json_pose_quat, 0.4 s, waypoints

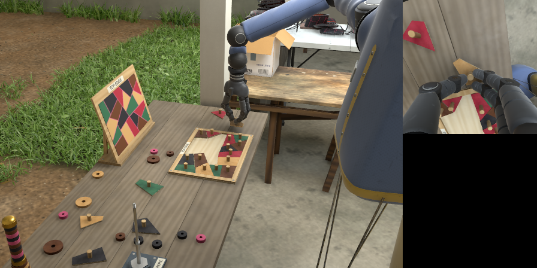R 514 -679 60, 1 0 -100, -90 43 -1, 9, tips 0 -16 176, 15 15 178, -15 15 178. Base. Camera 358 1130 966, 15 -87 -48, -99 -17 0
{"arm": {"position": [0.514, -0.679, 0.060], "rotation": [0.005, -0.534, 0.845, -0.001], "gripper": 0.009, "thumb": [0.000, -0.016, 0.176], "index": [0.015, 0.015, 0.178], "middle": [-0.015, 0.015, 0.178]}, "base": [0.000, 0.000, 0.000]}

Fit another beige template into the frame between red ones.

{"arm": {"position": [0.531, -0.645, 0.081], "rotation": [0.006, -0.727, 0.687, 0.001], "gripper": 0.007, "thumb": [0.000, -0.015, 0.176], "index": [0.015, 0.014, 0.177], "middle": [-0.015, 0.015, 0.177]}}
